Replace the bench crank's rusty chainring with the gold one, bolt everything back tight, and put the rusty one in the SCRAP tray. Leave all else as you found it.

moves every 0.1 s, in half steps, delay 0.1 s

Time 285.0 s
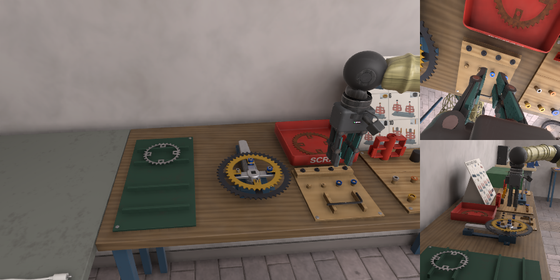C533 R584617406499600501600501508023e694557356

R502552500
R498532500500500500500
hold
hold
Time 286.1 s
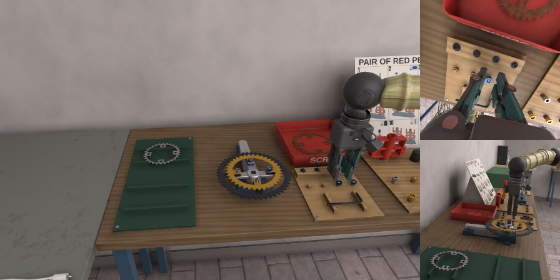C533 R585628406499600501600501508023e695561357

hold
R500510500
R500522500
R500526500
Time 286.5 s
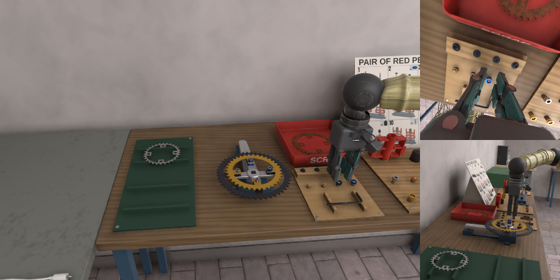C533 R585629405499600501600501508023e695561357

R498522500
R498512498
hold
hold
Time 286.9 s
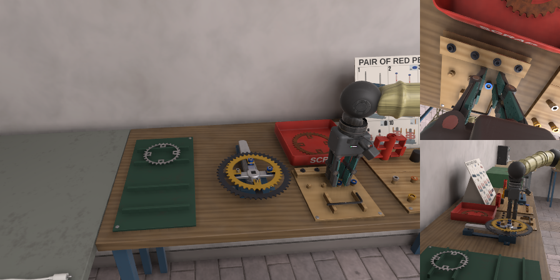C533 R585633406499600501600501508023e695563358

R500500500500500500477
hold
hold
hold
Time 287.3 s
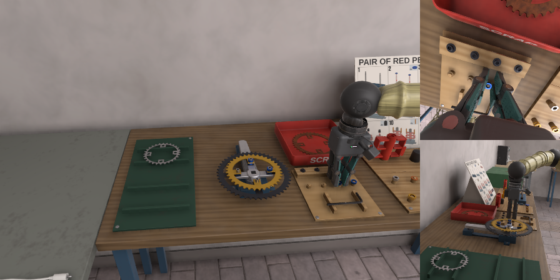C533 R585633406499600501600501508014e695563358

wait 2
R500482498
R500462498
R500442498
R496428499
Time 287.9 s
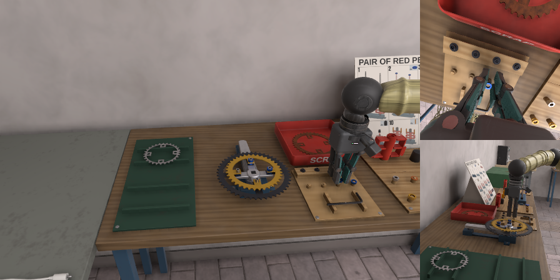C533 R585629405499600501600501508014e695561357

R485434497
R468448495
R432470488
R399490478
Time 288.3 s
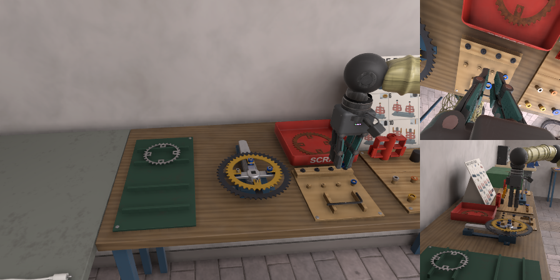C533 R582616405499600501600501508014e692555356

R380500476
R378500475
R378500475
R378500475
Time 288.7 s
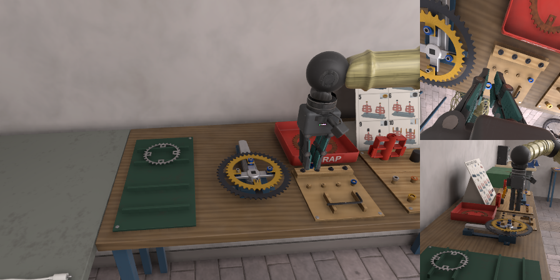C533 R558614400500600501600500509014e672546365

R378500475
R389500477
R421508484
R455514491
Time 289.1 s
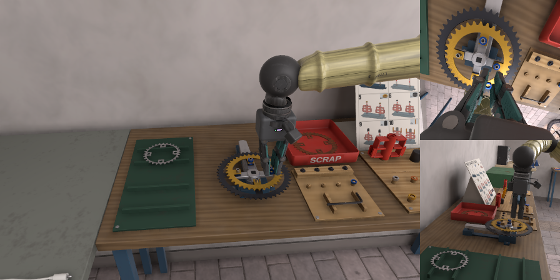C533 R532614394500600501600500508014e649540371

R483510497
hold
hold
hold
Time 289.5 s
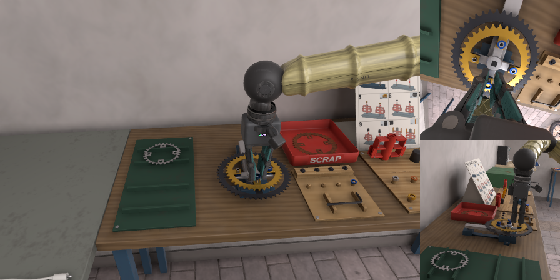C533 R526616393499600501600501509014e643540373

hold
hold
R500500500
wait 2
R500502500
R500506500
R500510500
R500510498
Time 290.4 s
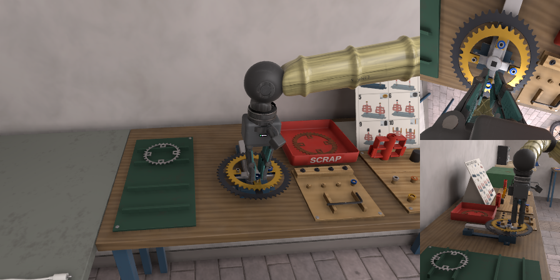C533 R526617393499600501600501509014e644540373

R500510498
R500510500
R500510500
hold
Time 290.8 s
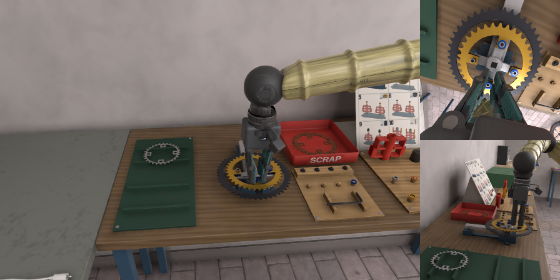C533 R526619393499600501600501509014e643541374

hold
hold
R498498500502500500510
R498496500502500500509
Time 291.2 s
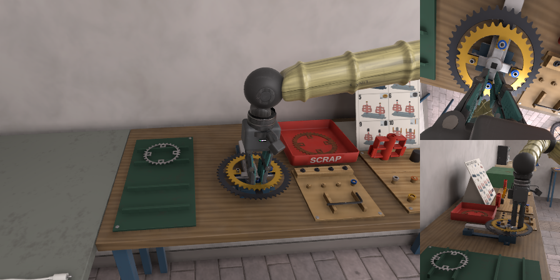C533 R526620393499600501600501509014e643541374

R500496498500500500500
R502496500
R504480501
R513466503
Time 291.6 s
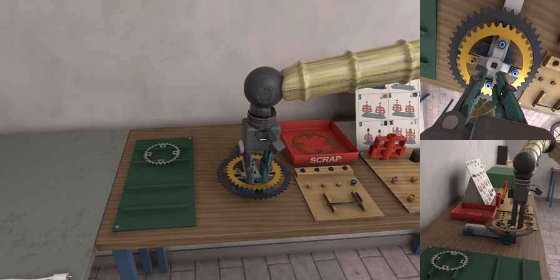C533 R526619393499600501600501509023e644541374

R546472506
R585488515
R611498521
R621500523
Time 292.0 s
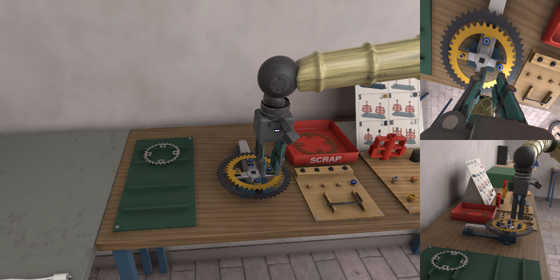C533 R536614395499600502600501508023e654541371

R623500521
R623498521
R623500523
R624500525
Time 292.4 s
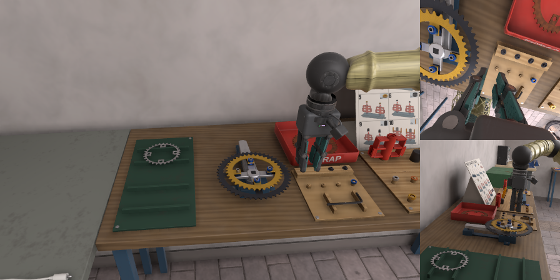C533 R563614400498600501600501509023e678549363

R623500523
R613504521500500498500
R579524514
R543546509
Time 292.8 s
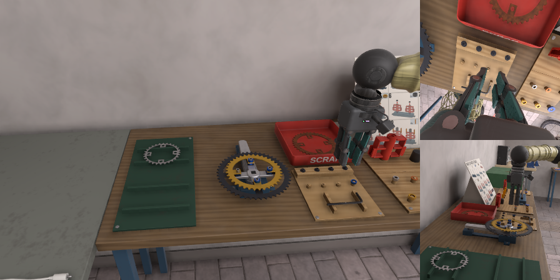C533 R590615405498600501600502508023e699559352

R517558504500500498500
R504556499
R500534498
R498512500
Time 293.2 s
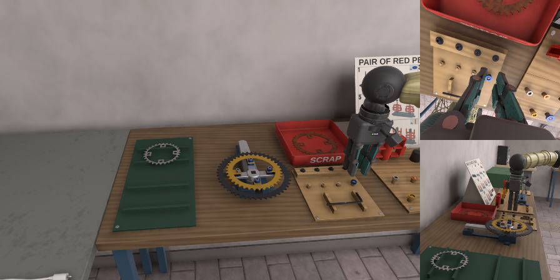C533 R596626406499600501600501509023e703565351

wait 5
R498498498
hold
hold
hold
R500510500
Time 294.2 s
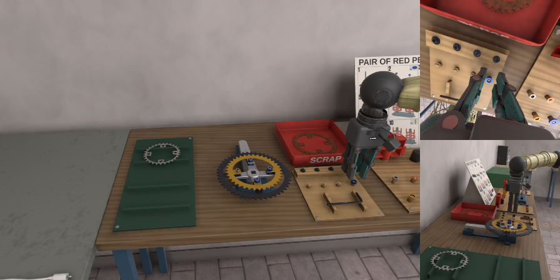C533 R596628406499600501600501508023e703565351

R500520500
R500526498
R498522498
R498512498
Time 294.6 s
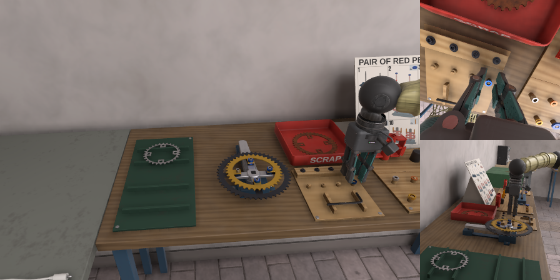C533 R596631406499600501600501508023e703566351

R500504500
R500500500
hold
R498498498500500500477
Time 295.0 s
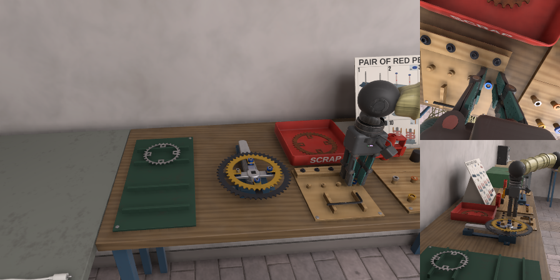C533 R596633406499600501600501508023e703567352

hold
hold
hold
R500500500
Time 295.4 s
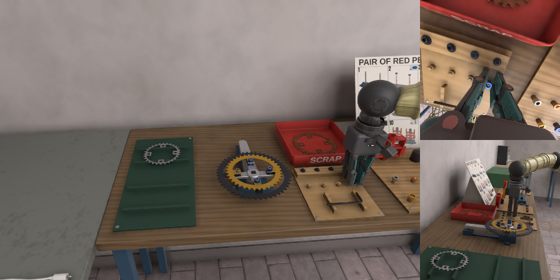C533 R596633406499600501600501508014e703567352

hold
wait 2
R498484500
R498466500
R500446498
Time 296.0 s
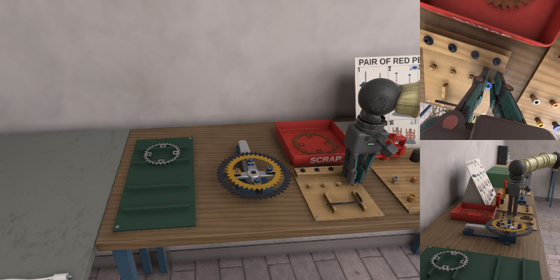C533 R596631407499600501600501508014e703566352

R498434498
R489432498
R475444497e479478508
R442466498
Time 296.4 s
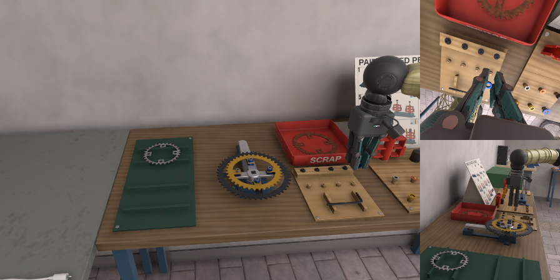C533 R594617406499600501600501508014e702562350

R412488498
R389496497
R382500494
R380500495
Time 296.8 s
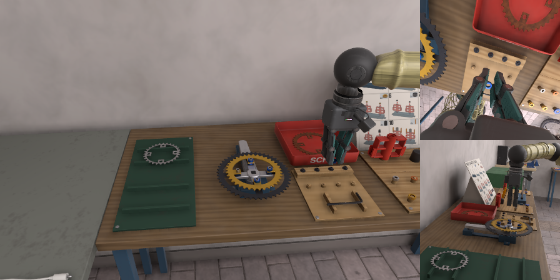C533 R574614405500600501600500509014e688554358

R380500495
R380500495
R380500495
R380500495
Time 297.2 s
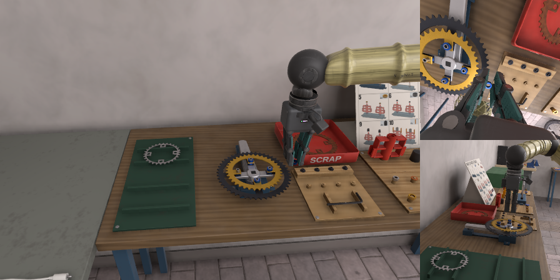C533 R548614404500600501600500509014e666546368

R383500496
R385500496
R393502496502500502500
R424508498
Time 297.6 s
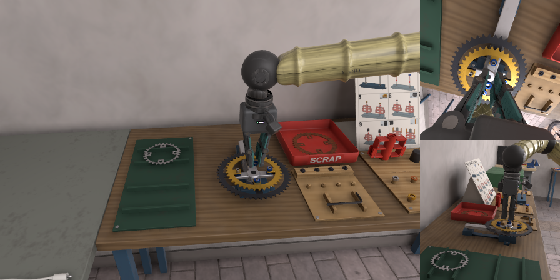C533 R523614403500600500600500509014e642542375

R457512499
R484508499
hold
hold
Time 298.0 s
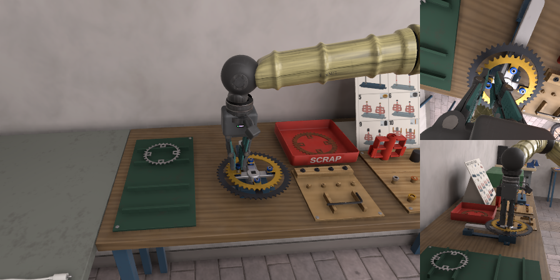C533 R514616403499600501600501509014e631542377

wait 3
R500500500
hold
hold
R502502500
R502506500
R500510500
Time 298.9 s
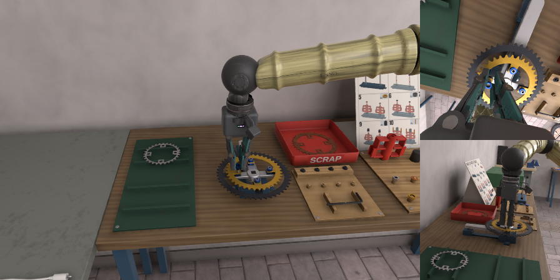C533 R515616403499600501600501509014e631542377

R500510498
R500508498
R500506500
R500508500
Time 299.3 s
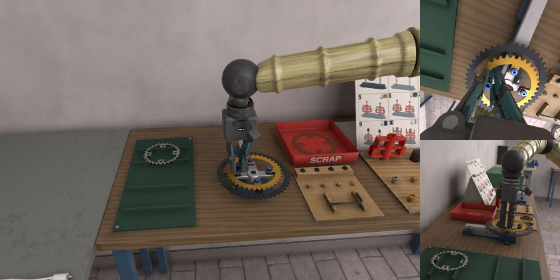C533 R515618403499600501600501509014e631542378

R500508500
R500506500
hold
hold
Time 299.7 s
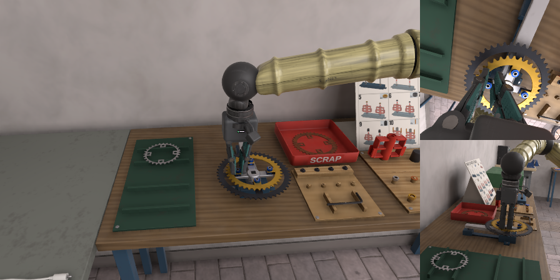C533 R515620403499600501600501508014e631543378

hold
R500498500500500498510
R500496500500500498508
R498498500500500500500
R498496498
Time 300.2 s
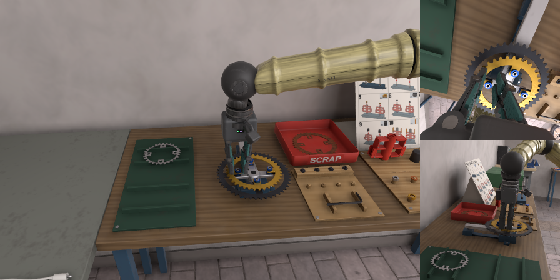C533 R515620403500600501600500508022e631543378

R496480501
R485466507
R454472522
R418490538500500500504
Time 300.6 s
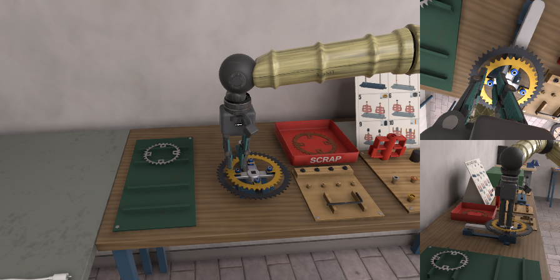C533 R512615404499600501600501508023e630542378

R392502552
R385502555500500500505
R383500556
R381502556502502500500e367528500
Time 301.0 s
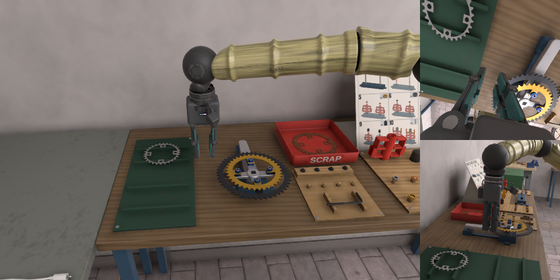C533 R489614415500600500600500508028e608545381

R381502556e363534492
R383500556502500502504e363544488
R391502554e365550482
R400502548
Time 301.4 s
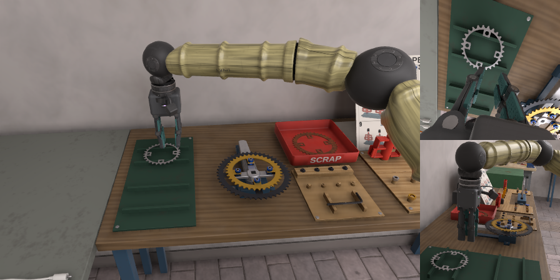C533 R464614428500600499600500508031e578554380

R414510539
R433526531
R458544523
R480556512
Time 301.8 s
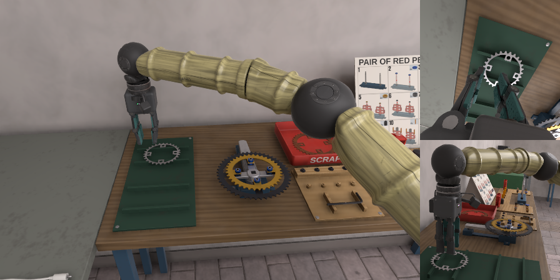C533 R447618435500600499600500508032e552566374

R495548503502500500500
R500524500
hold
R502498500
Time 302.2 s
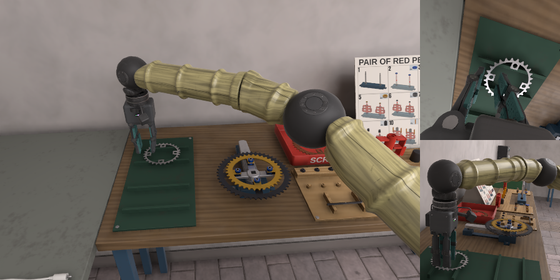C533 R446626436500600500600500508032e549572374

hold
R500506500
R500518498
R500526500
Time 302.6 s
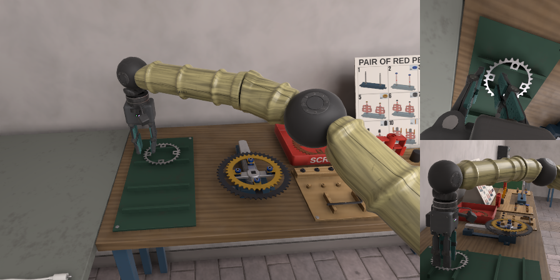C533 R446627436500600500600500508031e549572375

R500528500500500502500
R500520498
R500508498
R500502500
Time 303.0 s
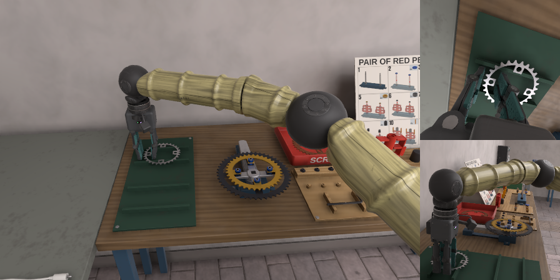C533 R446632436499600501600501508032e551574376

R500500500500500500468
hold
hold
hold
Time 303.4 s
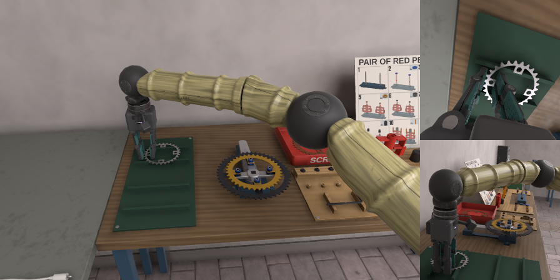C533 R446632436499600501600501508022e551574376

hold
hold
R500474500
R502446498
R503428497
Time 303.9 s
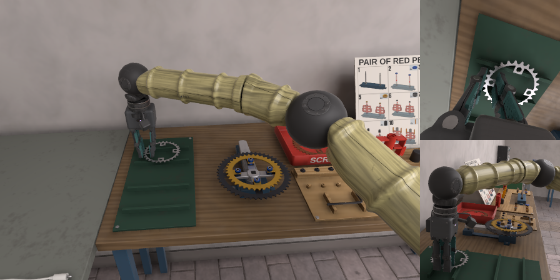C533 R446629436499600501600501508022e550573376

R509430494
R527448484e537450500
R553466472e579438516
R581480458500500500500
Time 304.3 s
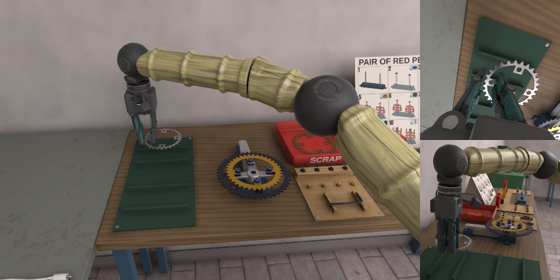C533 R450616434499600501600500508022e553565374

R600494450
R607498445
R610498442
R610500442
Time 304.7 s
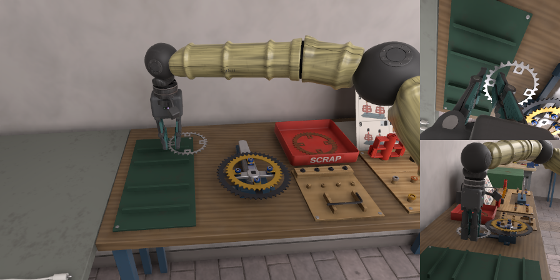C533 R471614423499600502600501508022e581552380

R610500442
R610500442e617468492
R610500442e614472486
R606498443e609478485
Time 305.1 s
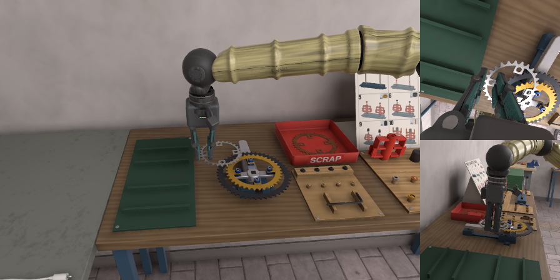C533 R495614410499600502600501508022e608544380

R599500448
R570510463
R539518480498498498500
R514516491
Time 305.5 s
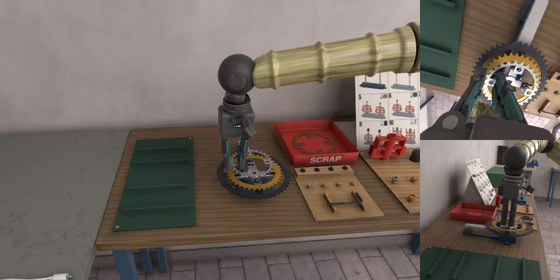C533 R513616401499600502600501508022e629541377

hold
hold
hold
R498502500
